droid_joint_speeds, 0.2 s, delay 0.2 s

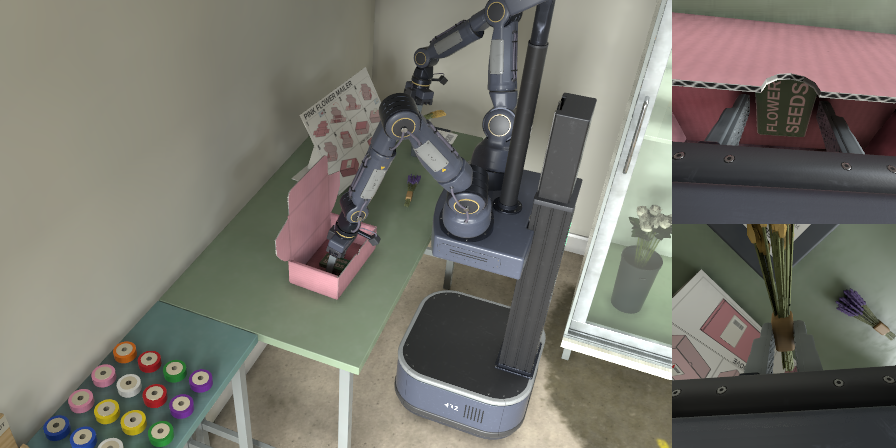R joints -3 12 -22 115 -4 47 -68, 382 -295 161, 8 19 -98, -79 62 6, 18. L joints 14 30 -21 122 9 8 -44, 386 362 21, 24 -1 -97, 6 100 0, 67. Torso joints 481. Base. Camera -249 1841 1408, 31 -73 -61, -92 -40 1

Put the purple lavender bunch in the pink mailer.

[0.00, 0.01, 0.00, -0.01, 0.00, 0.00, 0.00, 0.85, -1.03, -0.58, -0.65, 0.10, -0.66, 0.64, 0.59, 0.42, 0.000, 0.000, 0.000, 0.00]
